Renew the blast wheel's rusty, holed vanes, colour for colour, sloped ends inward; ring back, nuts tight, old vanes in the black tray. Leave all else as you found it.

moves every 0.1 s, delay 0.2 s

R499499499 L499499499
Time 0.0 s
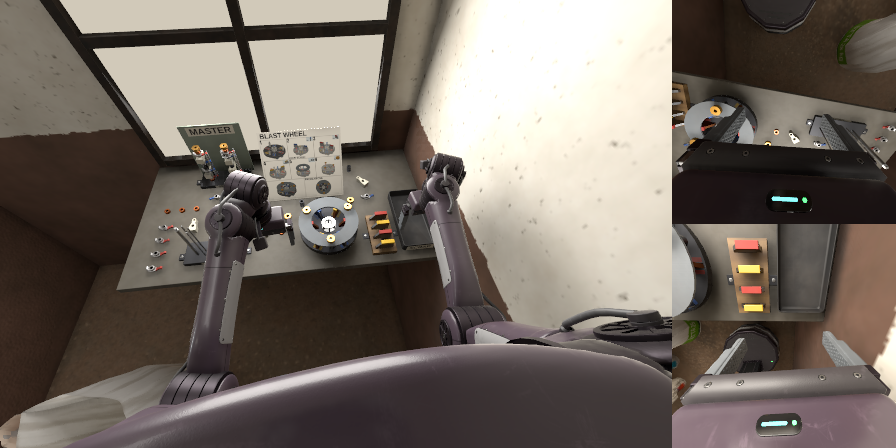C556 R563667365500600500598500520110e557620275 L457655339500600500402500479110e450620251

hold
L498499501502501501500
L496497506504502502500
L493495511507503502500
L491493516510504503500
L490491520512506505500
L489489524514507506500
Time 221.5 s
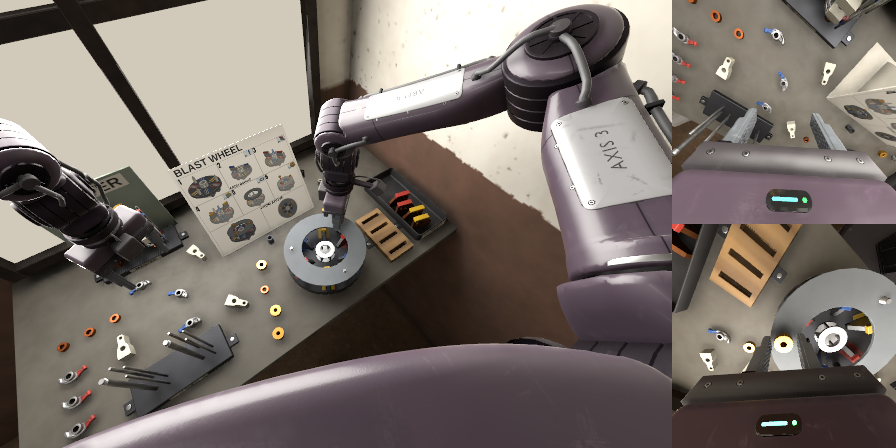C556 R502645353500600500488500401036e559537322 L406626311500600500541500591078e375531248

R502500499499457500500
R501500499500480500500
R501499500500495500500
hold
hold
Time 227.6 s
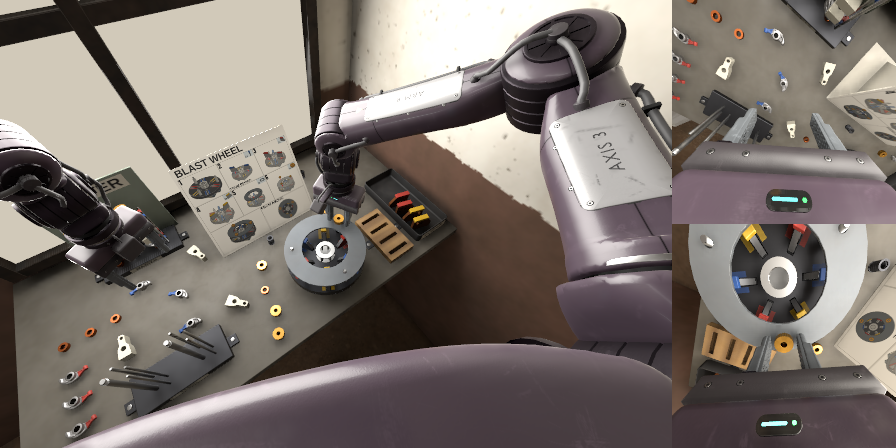C556 R502646353500600500405500531036e559537322 L406627311500600500541500591078e375531248

R501499499500443500500e499504501
R502500499500444500500
R501499499500444501500e497500500
R501498499500443501500e500501500
R502499499500444500500e498500500
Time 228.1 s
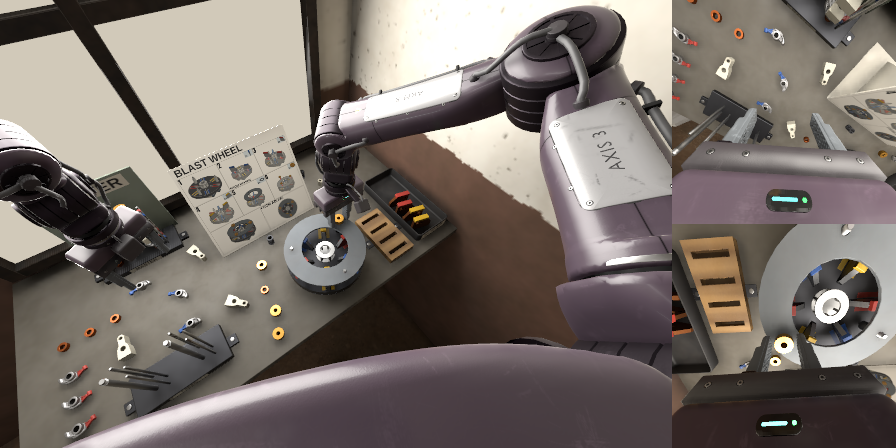C556 R502645353500600500435500424036e558536322 L406626311500600500541500591078e375531248

R501499499500444500500e496503501
R500499499500444500500e498504501
R501500499500444500500e499501500
R502500499500447500500e499501500
R501499499500467500500
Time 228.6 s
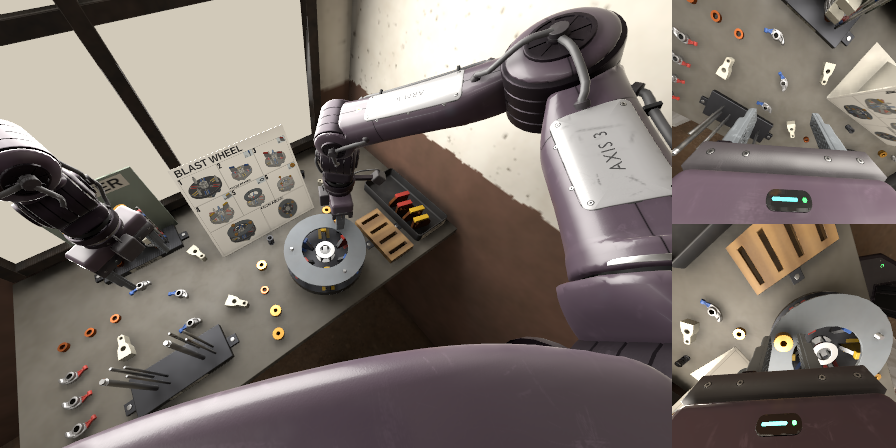C556 R502645353500600500536500407036e559536322 L406626311500600500541500591078e375531248

R501499499500489500500
hold
hold
R501500500500500500464
hold
hold
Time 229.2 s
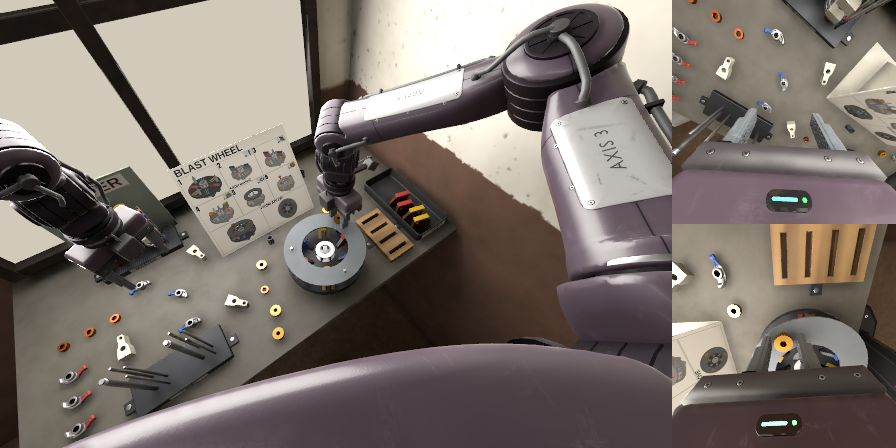C556 R502645353500600500562500421036e558536322 L406626311500600500541500591078e375531248

hold
hold
R501499499
R501499499500513500500
R501499499500536500500
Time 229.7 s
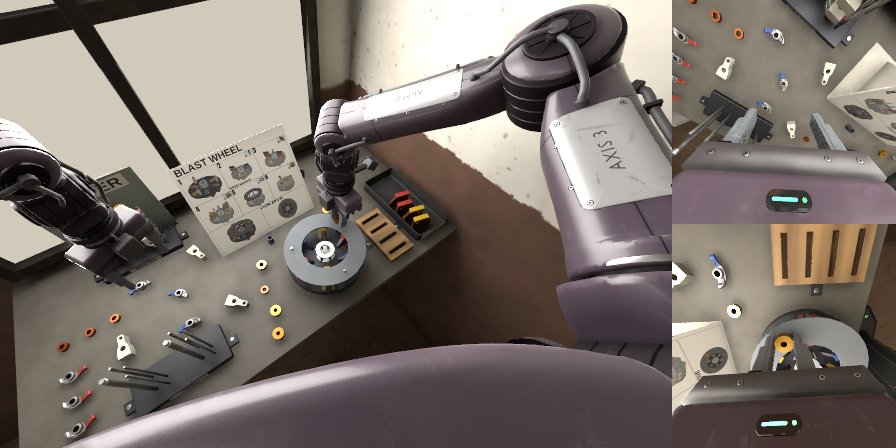C556 R502645353500600500562500421026e558536322 L406626311500600500541500591078e375531248

R501499499500552501500
R501499499500556501500
R501499499500556500500
R501499499500556500500
R501499499500557500500
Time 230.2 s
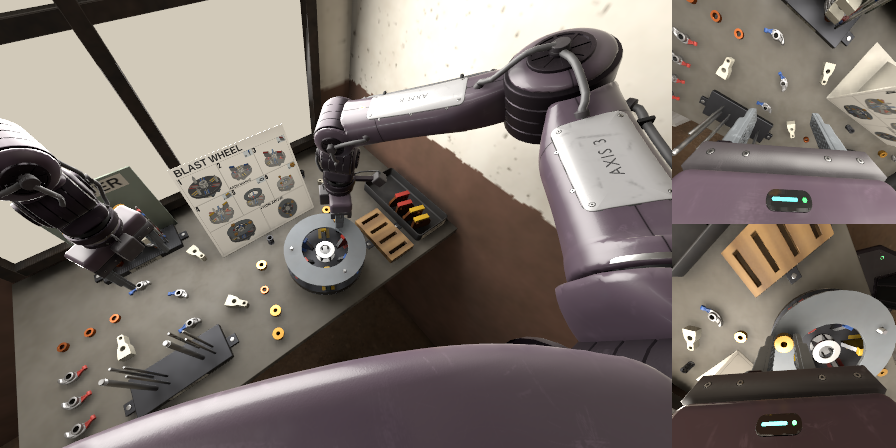C556 R502645353500600500487500401026e562544322 L406626311500600500541500591078e375531248

R501499499500557500500
R501499498500557500500e500506501
R501499498500557500500
R501499498500556500500e497500500 Le502499504
R501499498500556500500e497499501
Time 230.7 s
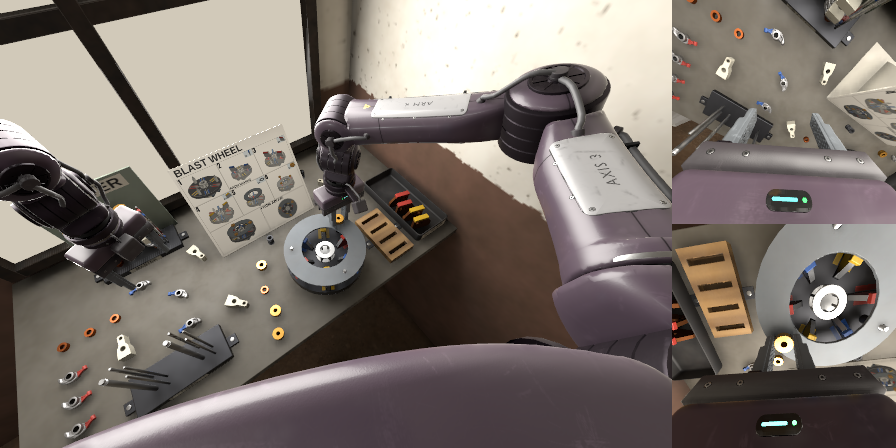C556 R502646353500600500406500465026e564550322 L406627311500600500541500591078e375531248

R501499498500557499500e495499501
R501499498500557500500
R501499498500557500500e498502501
R501499498500557500500e495498501 Le502498504
R501499498500556500500e495499501 Le502499504
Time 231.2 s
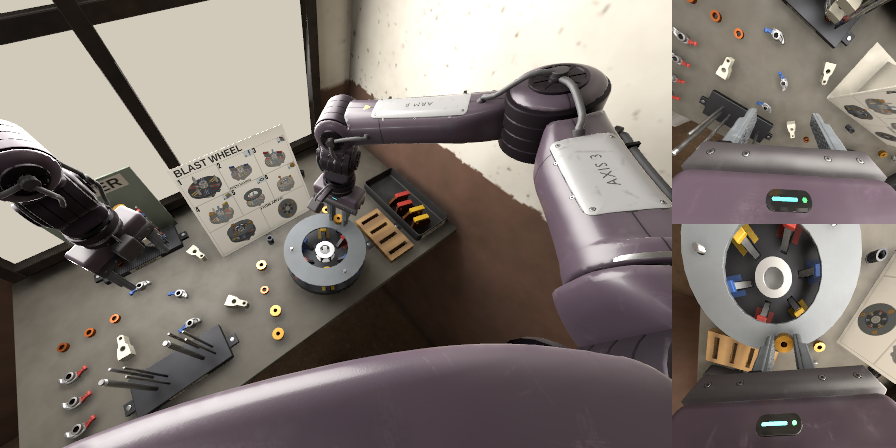C556 R502646353500600500425500566026e564549322 L406626311500600500541500591078e375531248

R501499499500556500500e495499501 Le502499504
R501499499500557500500e497502500
R501499499500557500500e498503501
R501499499500557500500e497502501
R501499499500557500500e496499500 Le500503503
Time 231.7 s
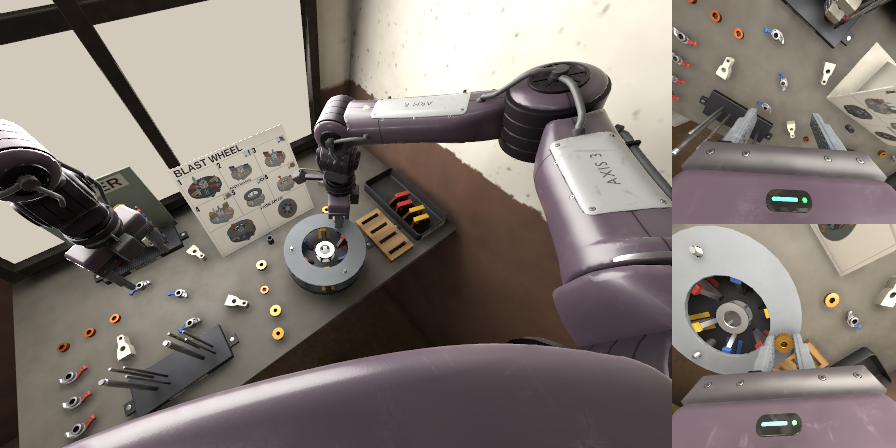C556 R502646353500600500523500597026e564549322 L406626311500600500541500591078e375531248

R501499499500557500500
R501499499500557500500e499509501
R501499499500544500500
R501499499500521500500
hold
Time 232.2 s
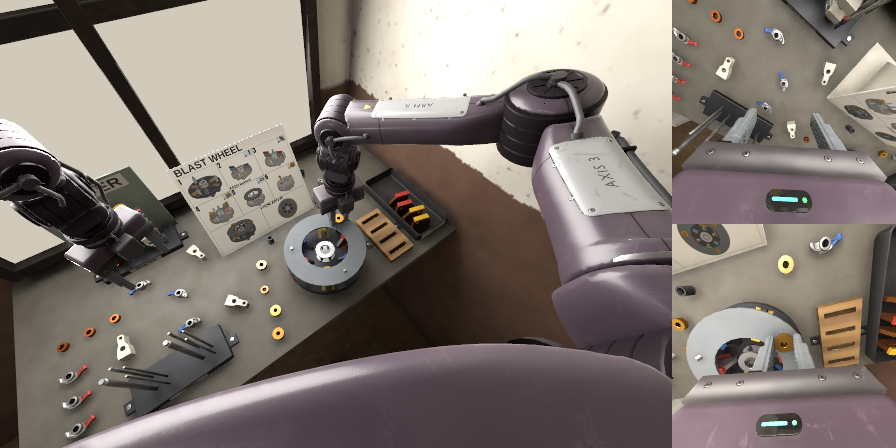C556 R502645353500600500596500527026e565551322 L405626311500600500541500591078e375531248

hold
R501499499500499500510
hold
R501499499500500500500
hold
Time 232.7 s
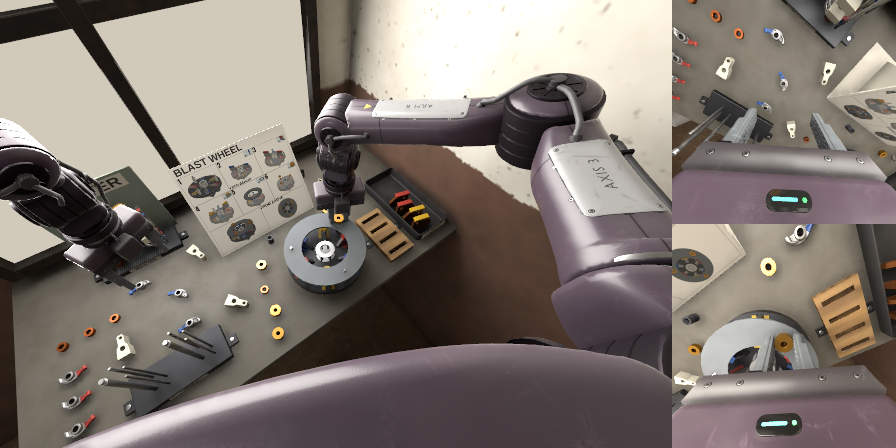C556 R502645353500600500598500518032e565551322 L406626311500600500541500591078e375531248

R501500499500496500500
R501500499500476500500
R501499499500455500500
R501499498500445500500e494487501
R502499499500443500500
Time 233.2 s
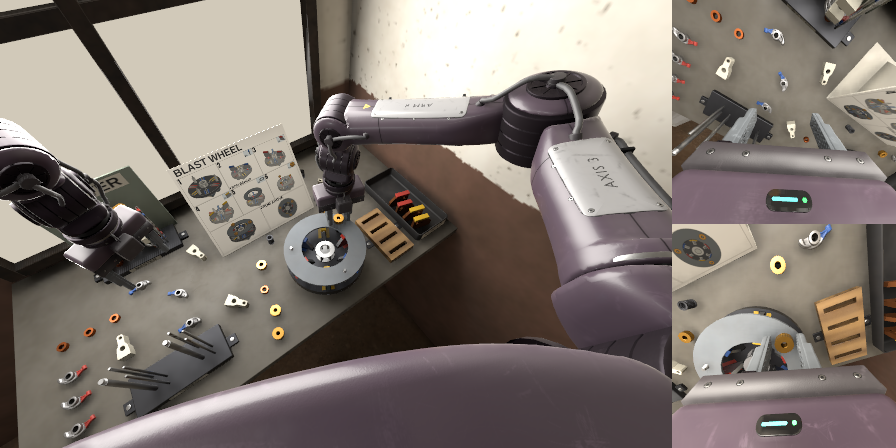C556 R502645353500600500591500542036e564551322 L405626311500600500541500591078e375531248

R502499499500443500500
R501499499500444500500e492487500
R501499499500444500500
R501499499500443500500e491485499
R501500499500443500500
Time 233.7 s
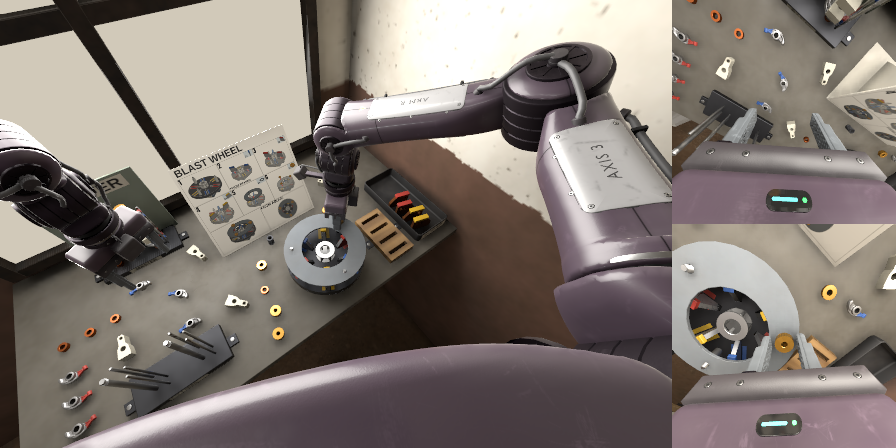C556 R502646353500600500506500600036e562544323 L405627311500600500541500591078e375531248

R501499499500444500500
R501499499500444501500e495493499
R501499500500443501500e499499500
R502500499500443500500e498503501
R501499499500444500500e496503501
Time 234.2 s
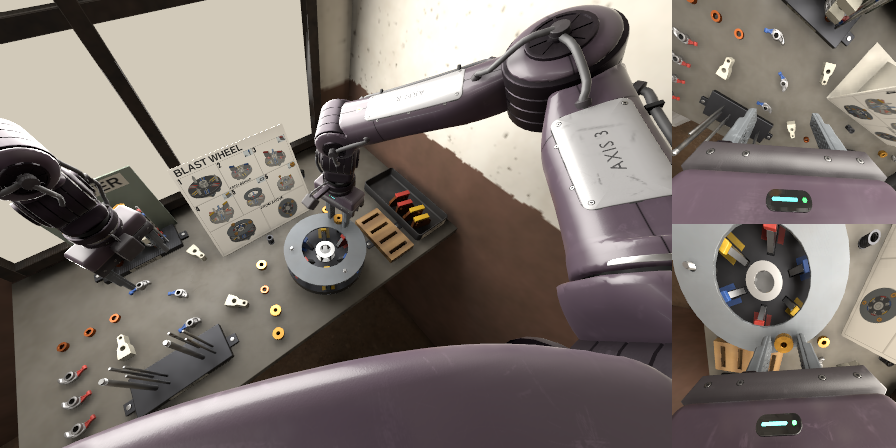C556 R502645353500600500410500543036e559537322 L406626311500600500541500591078e375531248

R501500499500444500500e498504501
R501499499500443500500
R502499499500443500500e495499500
R501499499500443500500e500502500
R502500499500444501500e501503500
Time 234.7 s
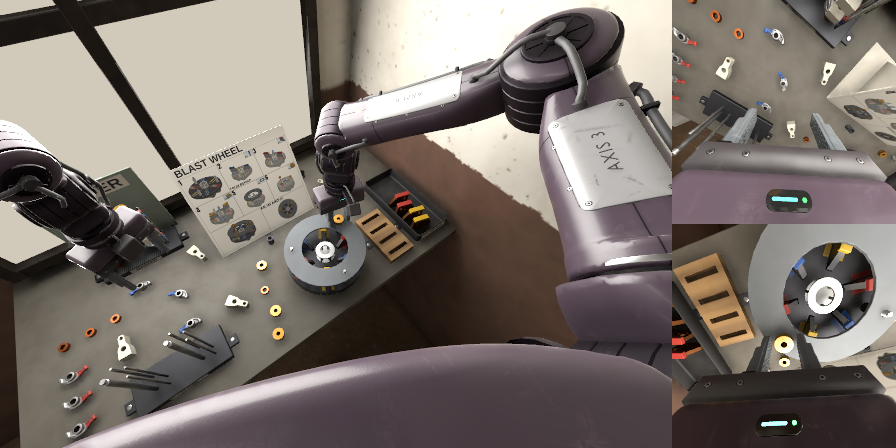C556 R502646353500600500420500440036e558537322 L406627311500600500541500591078e375531248

R501499499500443501500e499500500
R501499499500443500500e496503501
R501499499500444500500e497504501
R501500499500444500500e498500500
R501500499500447500500e499501500
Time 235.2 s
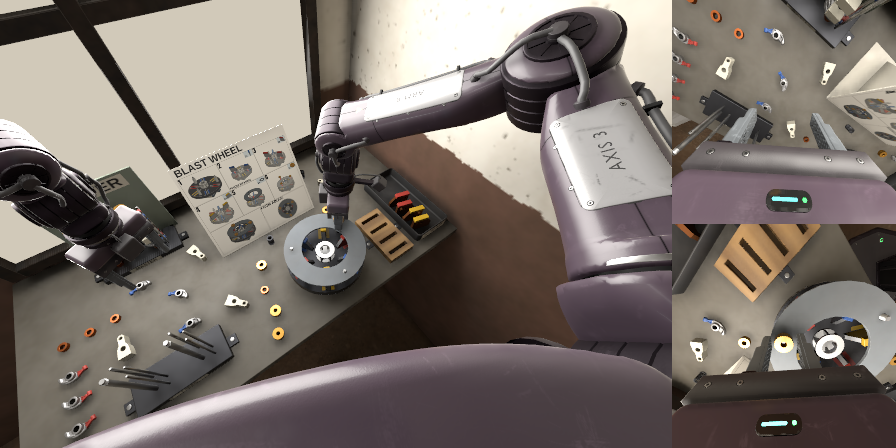C556 R502646353500600500505500400036e558537322 L406626311500600500541500591078e375531248

R501499499500467500500
R501499499500489500500
R501499499
hold
R501500499500500500464
